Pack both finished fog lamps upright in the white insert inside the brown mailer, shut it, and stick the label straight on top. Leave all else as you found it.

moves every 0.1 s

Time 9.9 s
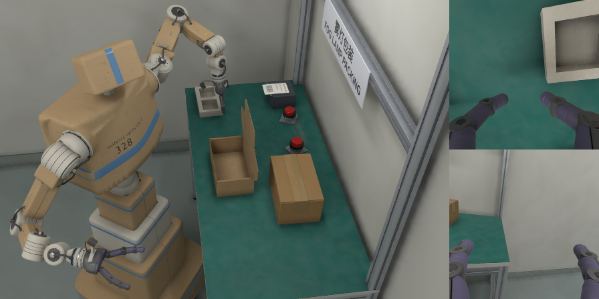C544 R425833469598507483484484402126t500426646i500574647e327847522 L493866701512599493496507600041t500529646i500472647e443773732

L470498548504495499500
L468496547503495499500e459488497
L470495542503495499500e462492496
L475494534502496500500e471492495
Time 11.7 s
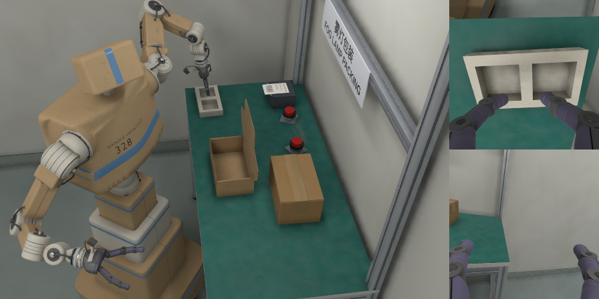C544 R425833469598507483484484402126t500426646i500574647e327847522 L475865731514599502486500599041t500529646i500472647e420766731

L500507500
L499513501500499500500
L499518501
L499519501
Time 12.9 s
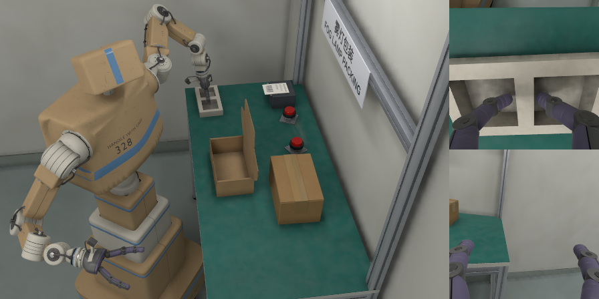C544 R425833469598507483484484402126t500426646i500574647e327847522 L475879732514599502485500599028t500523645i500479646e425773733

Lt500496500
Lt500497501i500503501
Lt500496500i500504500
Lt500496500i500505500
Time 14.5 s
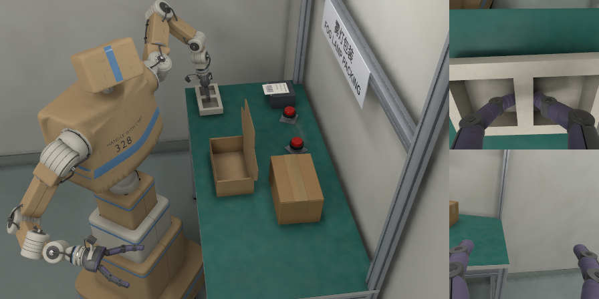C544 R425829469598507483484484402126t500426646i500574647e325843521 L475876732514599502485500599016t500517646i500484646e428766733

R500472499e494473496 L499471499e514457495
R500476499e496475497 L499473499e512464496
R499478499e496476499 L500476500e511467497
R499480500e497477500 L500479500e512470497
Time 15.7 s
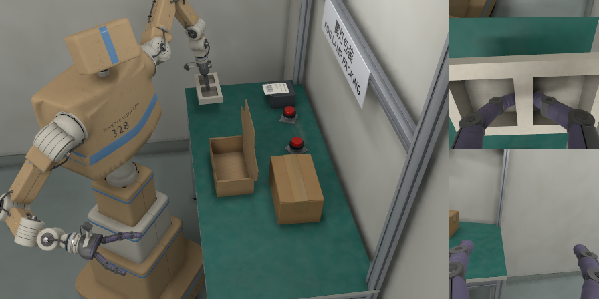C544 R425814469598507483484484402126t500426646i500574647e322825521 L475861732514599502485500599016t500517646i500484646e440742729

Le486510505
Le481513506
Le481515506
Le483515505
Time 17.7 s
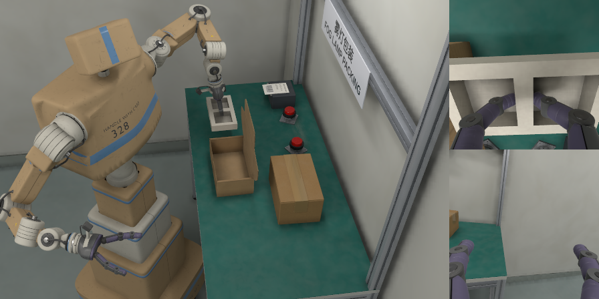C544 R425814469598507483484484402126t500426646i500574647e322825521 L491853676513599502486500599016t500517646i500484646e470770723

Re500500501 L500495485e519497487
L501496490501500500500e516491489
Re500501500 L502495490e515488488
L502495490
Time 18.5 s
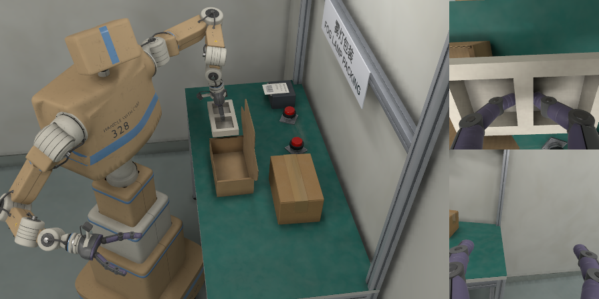C544 R425814469598507483484484402126t500426646i500574647e322825521 L492851666513599502487499599016t500517646i500484646e482767713

L503498479e521486475
L508498462
L511499448
L511500442
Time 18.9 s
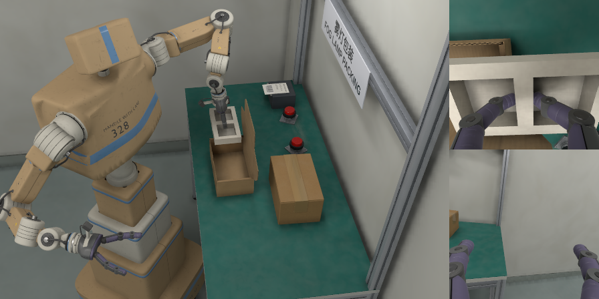C544 R425814469598507483484484402126t500426646i500574647e322825521 L495851652513599503487499599016t500517646i500484646e494761696

L510501443e524487434
L510501444e517486437
L510500448499500499500e510490445
L509500452e505495450
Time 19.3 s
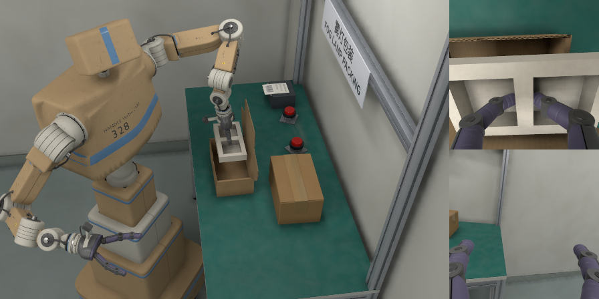C544 R425814469598507483484485402126t500426646i500574647e322825521 L499852631513599503487499599016t500517646i500484646e502757670

L507500463
L504499476
L502499488
L500499496
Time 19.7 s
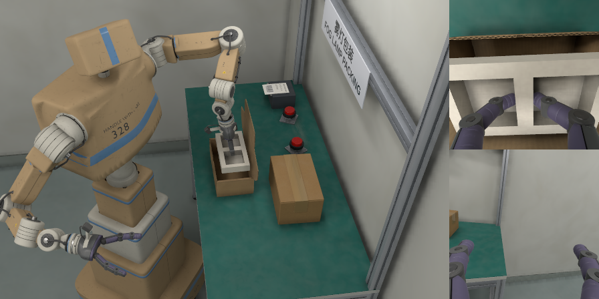C544 R425814468598507483484485402126t500426646i500574647e322825521 L501852616513599503487499599016t500517646i500484646e502756659

L500499500
hold
hold
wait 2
L499499503
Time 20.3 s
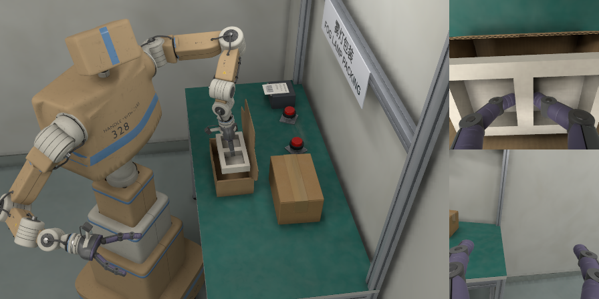C544 R425814469598507483484485402126t500426646i500574647e322826521 L501852616513599502487500599016t500517646i500484646e502756659

L499499504
hold
hold
hold
L499502501
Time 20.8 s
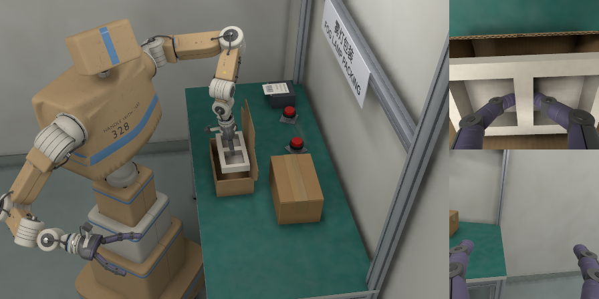C544 R425814469598507483484485402126t500426646i500574647e322826521 L501853616513599502487500599016t500517646i500484646e502757659

L498507502
L497516502
L496525502
L497533502
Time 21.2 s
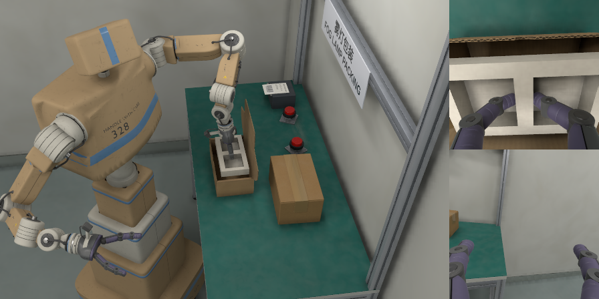C544 R425814469598507483484485402126t500426646i500574647e322826521 L501858617513599502487500599016t500517646i500484646e503761658

L499537502500500499500
L499536502
L499529501
L499520501e499512495
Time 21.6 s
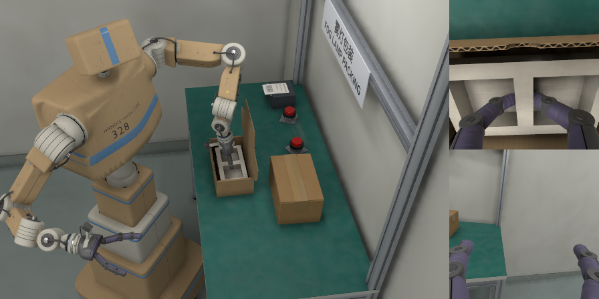C544 R425814469598507483484485402126t500426646i500574647e322825521 L500874617514599503487499599016t500517646i500484646e503772656

L499513501500500500500
L500508501
L500504501
L499501501
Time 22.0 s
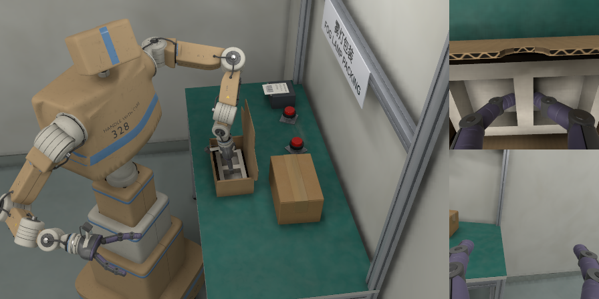C544 R425814469598507483484485402126t500426646i500574647e322825521 L500879617514599503487499599016t500517646i500484646e502775654

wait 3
Lt500496499i500506498
Lt500501500i500501500
Lt500502500i500498500
Lt500504500i500496500
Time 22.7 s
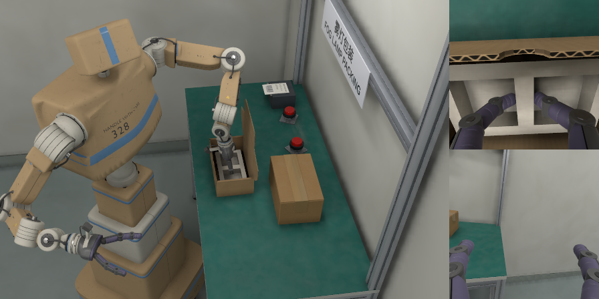C544 R425814469598507483484485402126t500426646i500574647e322825521 L500879617514599503487499599020t500519646i500483646e502775654

Lt500507500i500492500
Lt500506500
Lt500503500
hold
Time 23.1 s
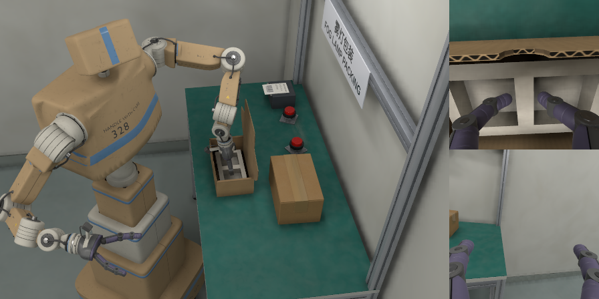C544 R425814469598507483484485402126t500426646i500574647e322825521 L500879617514599503487499599033t500526646i500476647e502775654

Li500499500
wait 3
L500498501
L500497501
L499491501
L499484501
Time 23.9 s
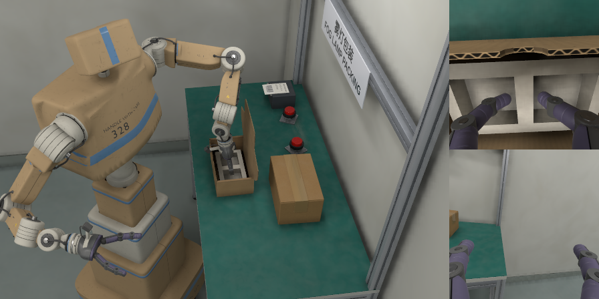C544 R425814469598507483484485402126t500426646i500574647e322825521 L500878617514599503487499599034t500526646i500475647e502774655

L499474502
L499463503
L498459510t500512500i500488500
L498462520500502501500t500522500i500478500
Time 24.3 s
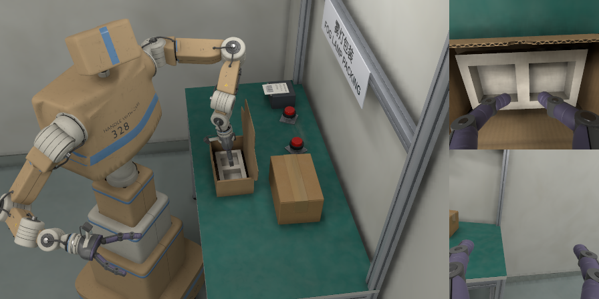C544 R425814468598507483484485402126t500426646i500574647e322825521 L500864618514599502487499599038t500528646i500473647e503765659

L496470533501503502500
L494481545501504503500e494484546
L494490553501504503500
L493495558500505503500
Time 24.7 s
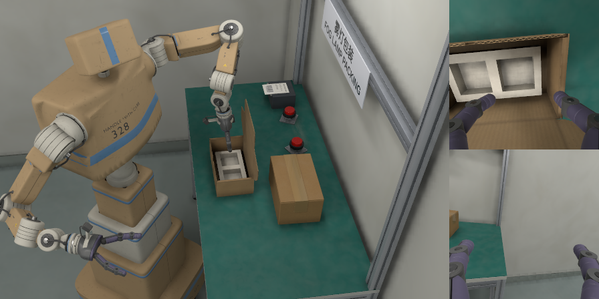C544 R425814469598507483484485402126t500426646i500574647e322826521 L498856635511599502492499600076t500547646i500454647e500759678

L492498559500505502500
L491500558500505501500i500499500
L492501558501504500500
L493503558500504500500
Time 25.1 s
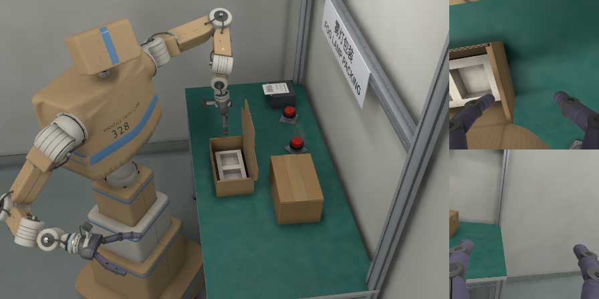C544 R425814469598507483484485402126t500426646i500574647e322825521 L496855657509600501499499600077t500547646i500454647e488763706

L497505554500504500500
L506505549500504499500
L519505543500503497500
L533505534500503496500
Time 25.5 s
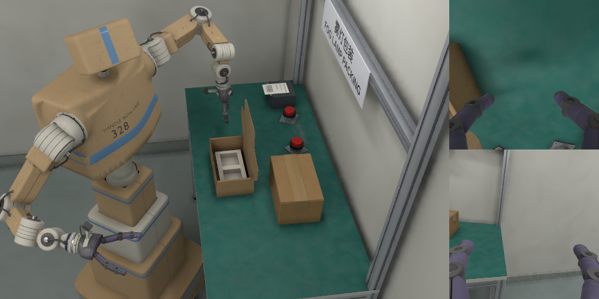C544 R425814469598507483484484402126t500426646i500574647e322826520 L499858680511599499505501600078t500547646i500453647e468771724

L544505525500503496500
L551504514500502496500
L555503504500502495500
L554502495500501494500
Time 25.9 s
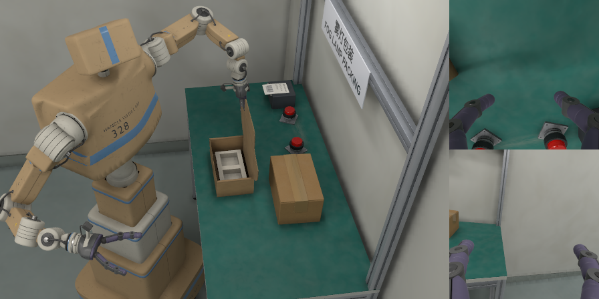C544 R425814469598507483484484402126t500426646i500574647e322826520 L519860688516599498508501600078t500547646i500453647e472770722

L551502484500501493500
L547501473500501493500
L543501464500500494500
L541500458500499494500
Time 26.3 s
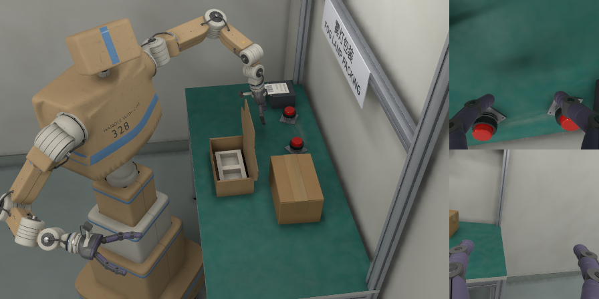C544 R425814469598507483484484402126t500426646i500574647e322826521 L537862680523597497509501600078t500547646i500453647e486767709

L539499457500499494500
L538498457500499494500
L536497459500499494500
L532496464500499495500
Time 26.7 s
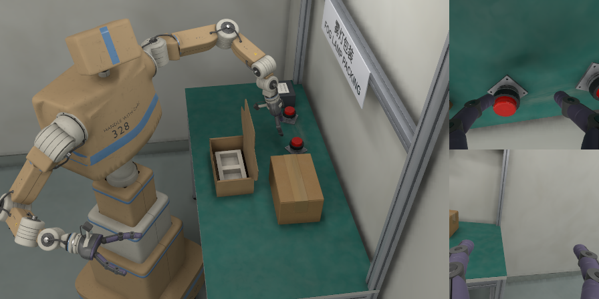C544 R425814469598507483484484402126t500426646i500574647e322825521 L556862661531595498507500600078t500547646i500453647e497769691

L525496473500499496500
L517497482500499497500
L509497489
L503498496
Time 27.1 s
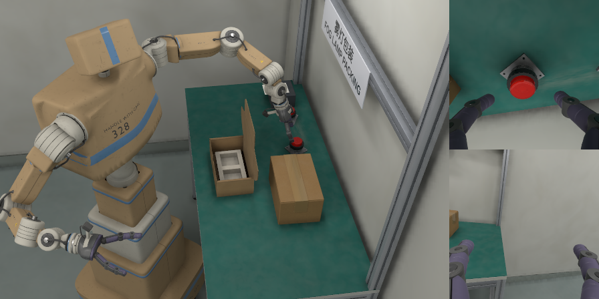C544 R425814469598507483484485402126t500426646i500574647e322825521 L564861652534594498506500600078t500547646i500453647e501770681

hold
hold
hold
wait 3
L498498500
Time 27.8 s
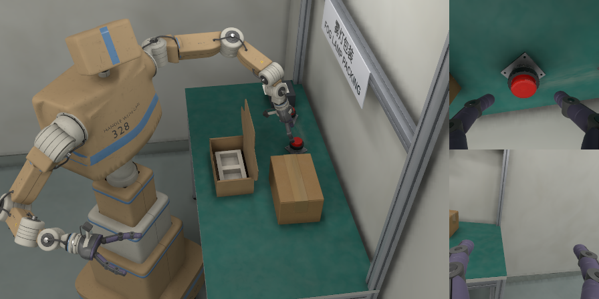C544 R425814469598507483484484402126t500426646i500574647e322825521 L565861652534594498506500600078t500547646i500453647e501770680

hold
hold
hold
L501502500
L502507500
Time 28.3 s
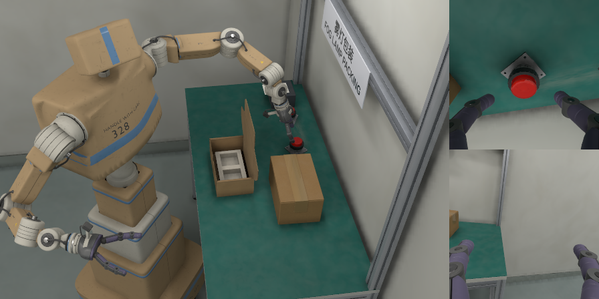C544 R425814469598507483484484402126t500426646i500574647e322825521 L565862651534594498506500600078t500547646i500453647e501770680

L504513499500501500500
L507517498500502500500
L507519499
L506517499
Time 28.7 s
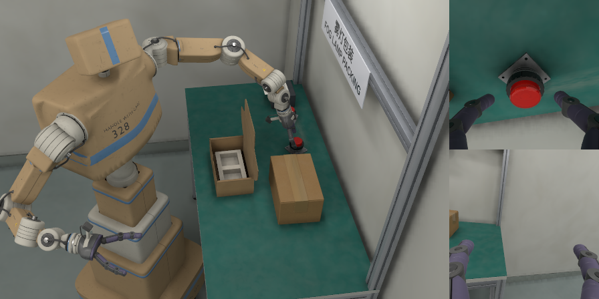C544 R425814469598507483484485402126t500426646i500574647e322825521 L568870651534594498508500600078t500547646i500453647e501776675

L505515499
L504513499t500495500i500505500
L503508501
L501505500i500505500
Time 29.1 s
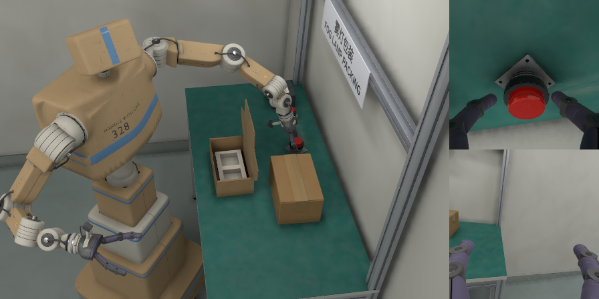C544 R425814469598507483484484402126t500426646i500574647e322825521 L570875650534594498508500600071t500544646i500456647e501781670

Lt500496500i500505500
Lt500498500
L499499501t500493499i500510499
Lt500495500i500505500
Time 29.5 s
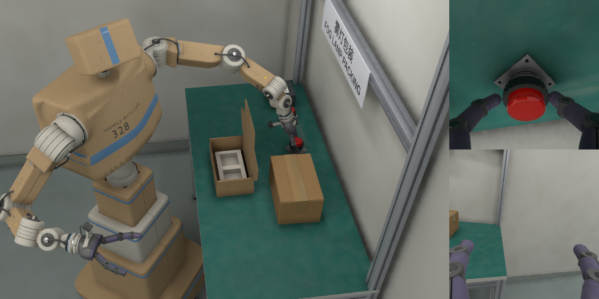C544 R425814469598507483484484402126t500426646i500574647e322825521 L570876651534594498508500600058t500539646i500464646e501782669

L499499500500501500500t500501500i500505500
Lt500498500i500503500
Lt500490499i500513498
Lt500483497i500521495
Lt500481496i500524493
Lt500480496i500525493
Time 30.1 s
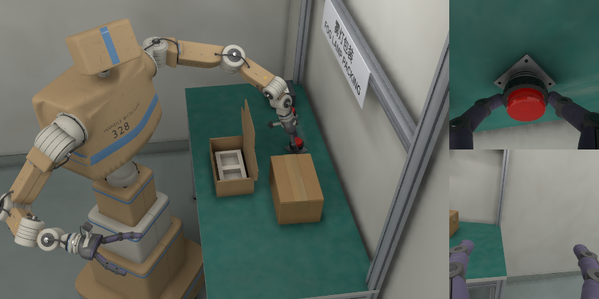C544 R425814469598507483484484402126t500426646i500574647e322825521 L570876651534594497509500600054t500538646i500467646e501782669

Lt500481496
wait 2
L499495501
L498490500
L496481498499501499500e502484509
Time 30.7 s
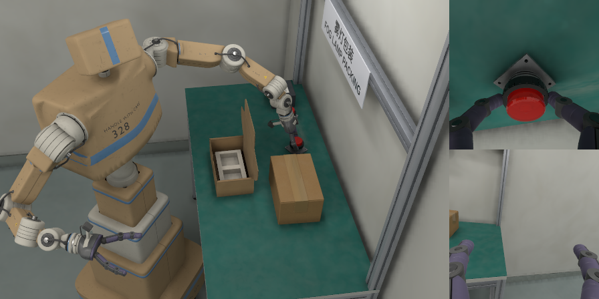C544 R425814469598507483484484402126t500426646i500574647e322825521 L570875651534594497509500600054t500537646i500467646e501781670

L493472495499502499500
L488462491499504500500
L484456486500506500500
L482450482499508500500
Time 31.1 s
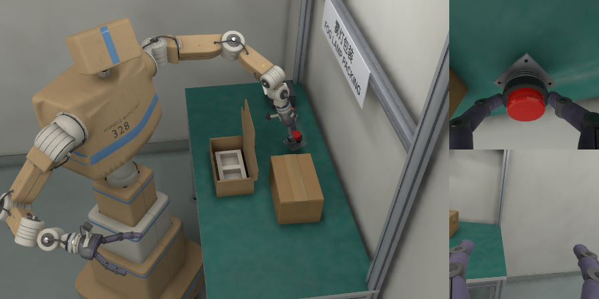C544 R425814469598507483484484402126t500426646i500574647e322825521 L566861647535594494514501599054t500537646i500467646e501770678

L481448480499509500500
L482448480499508500500
L482447479500508500500e496471502
L483447478500508501500e496471497
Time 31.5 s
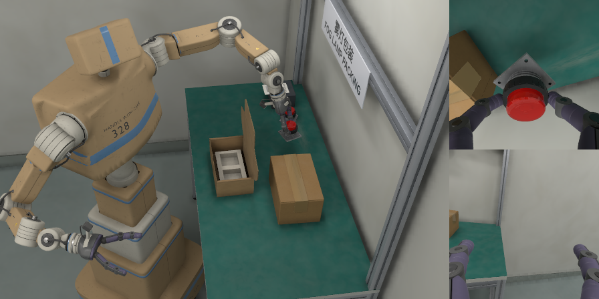C544 R425814469598507483484484402126t500426646i500574647e322825521 L560843639534593490524502597054t500537646i500467646e499758683

L484448478499507501500e496473495
L485448478499507500500e496474493
L485447477499507500500e496473489
L485448477500506500500e494470486
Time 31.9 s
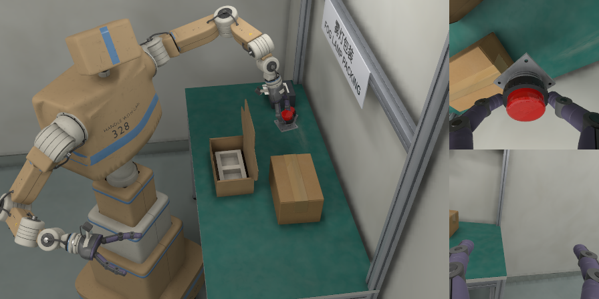C544 R425814469598507483484484402126t500426646i500574647e322825521 L553822630533593485535502594054t500537646i500467646e497747681

L485448477500506500500e491466483
L482449477500506500500e488464484
L477453478500506500500e487468486
L469462480500505500500e485471491
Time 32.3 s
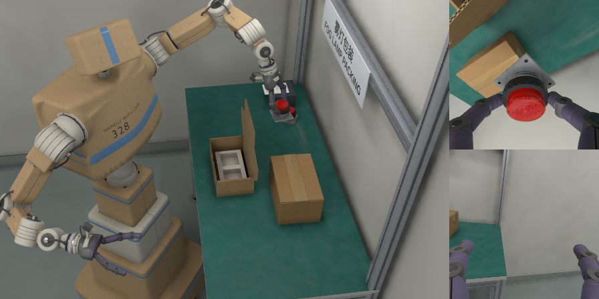C544 R425814469598507483484484402126t500426646i500574647e322825521 L545799619532593482544502590054t500537646i500467646e492733676

L461469481499505500500e484474496
L454480485500505500500e483477502
L448489487500505501500e486482504
L446496489500504501500e490488504
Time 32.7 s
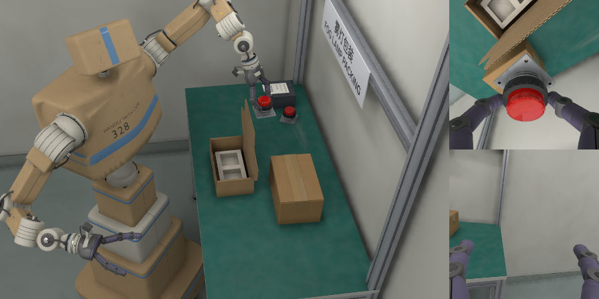C544 R425814469598507483484485402126t500426646i500574647e322825521 L527790612531593480550502587054t500537646i500467646e485723676

L446501489500503501500e493492501
L447509490500503501500e495495497
L453517491e499497493
L462528492500502501500
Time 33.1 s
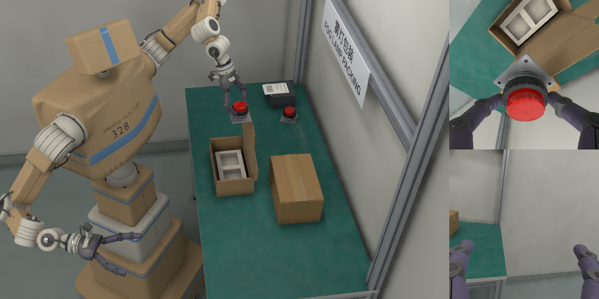C544 R425814469598507483484485402126t500426646i500574647e322825521 L505794608530593479553502585054t500537646i500467646e483720676

L475538493500502501500
L488547496
L496553498500501501500
L502554500
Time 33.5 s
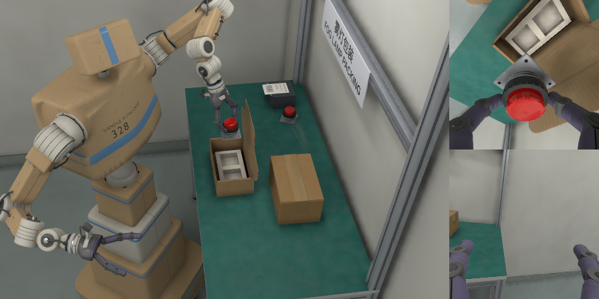C544 R425814468598507483484485402126t500426646i500574647e322825521 L499813605529593479555502584054t500537646i500467646e490727668

L504554501501500500500
L504553501
L503553501500499500500
L502552502500499500500
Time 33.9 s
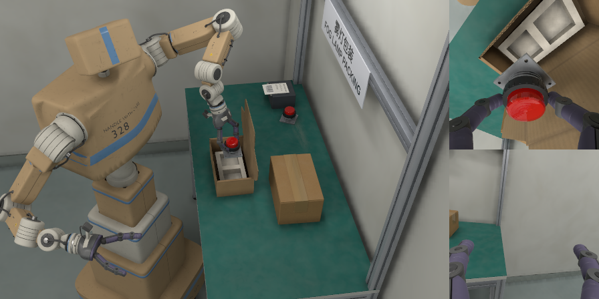C544 R425814469598507483484485402126t500426646i500574647e322825521 L501836605529594480554501584054t500537646i500467646e498742660

L501549503
L500540502e507530491
L500533502500499500500
L500522501
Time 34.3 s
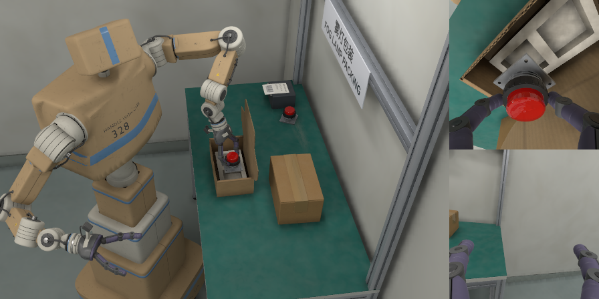C544 R425814469598507483484485402126t500426646i500574647e322825521 L501855606529594481553500585054t500537646i500467646e502756656

L500512501
L500504501
hold
L499498501
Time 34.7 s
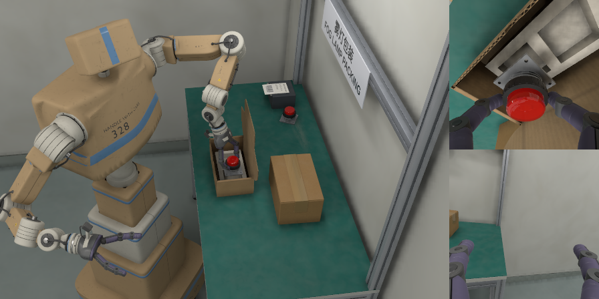C544 R425814469598507483484485402126t500426646i500574647e322825521 L501858606529594481553501585054t500537646i500467646e502759656

hold
hold
L499501501502501501500
L500505500503501504500
L501511499505501507500
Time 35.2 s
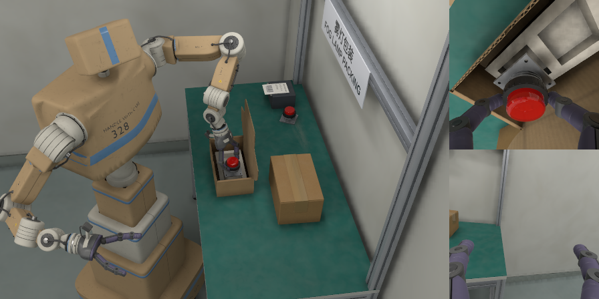C544 R425814469598507483484485402126t500426646i500574647e322825521 L501860605526595483554500584054t500537646i500467646e502760655

L501514500507500508500
L501513500506500506500
L501510500503500504500
L502506499
